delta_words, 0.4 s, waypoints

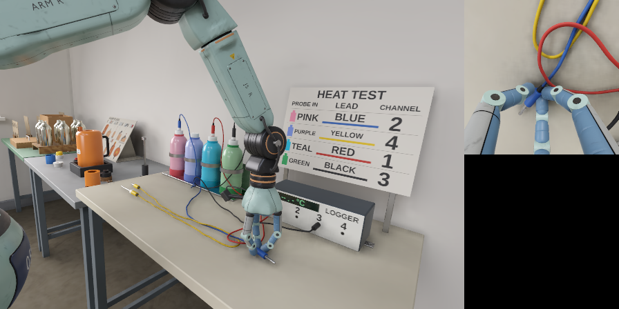R 85 329 522, 2 100 -8, 74 4 67, 9, tips 0 -20 148, 7 4 147, -8 6 147. Base. Camera 345, 1 20 98, 100 -6 0

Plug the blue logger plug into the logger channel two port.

R right 0 tipnear 1 close 9t500514494i500498498m504493498 B500500500
